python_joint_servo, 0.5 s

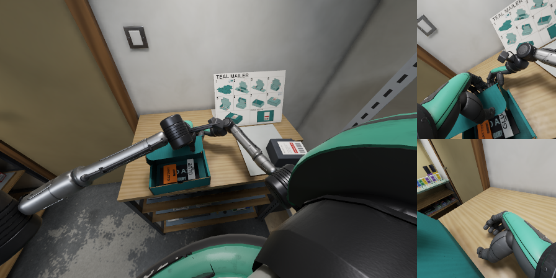R joints 20 21 -4 69 76 -60 -12, 538 -187 870, -10 74 -67, 99 14 0, 45, tips 15 17 124, 21 77 125, 4 77 125, -12 77 122, -28 79 110. L joints 66 9 -82 101 27 -79 76, 424 -160 1009, 5 -15 -99, -96 27 -9, 40, tips 14 -19 124, 20 -73 125, 4 -74 124, -13 -77 122, -27 -74 109. Torso joints 360. Base. Head -29 46. Camera 83 -39 1418, 59 -33 -73, -48 -88 1
right.servo_j([0.347, 0.368, -0.078, 1.200, 1.324, -1.049, -0.203])
right.gripper.move(0.045)
right.move_thumb(0.015, 0.017, 0.124)
right.move_index(0.021, 0.077, 0.125)
right.move_middle(0.004, 0.077, 0.125)
right.move_ring(-0.012, 0.077, 0.122)
right.move_little(-0.028, 0.079, 0.110)
left.servo_j([1.146, 0.156, -1.438, 1.763, 0.464, -1.375, 1.334])
left.gripper.move(0.040)
left.move_thumb(0.014, -0.019, 0.124)
left.move_index(0.020, -0.073, 0.125)
left.move_middle(0.004, -0.074, 0.124)
left.move_ring(-0.013, -0.077, 0.122)
left.move_little(-0.027, -0.074, 0.109)
torso.move(0.360)
base.move(0.000, 0.000, 0.000)
head.move(-0.498, 0.799)

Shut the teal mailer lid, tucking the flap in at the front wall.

right.servo_j([0.349, 0.368, -0.079, 1.198, 1.324, -1.049, -0.203])
right.move_index(0.021, 0.076, 0.125)
right.move_ring(-0.012, 0.078, 0.122)
left.servo_j([1.070, 0.225, -1.636, 1.896, 0.014, -1.339, 1.563])
left.gripper.move(0.020)
left.move_thumb(0.014, -0.025, 0.124)
left.move_index(0.020, -0.070, 0.125)
left.move_middle(0.004, -0.071, 0.124)
left.move_ring(-0.013, -0.074, 0.121)
left.move_little(-0.027, -0.072, 0.109)
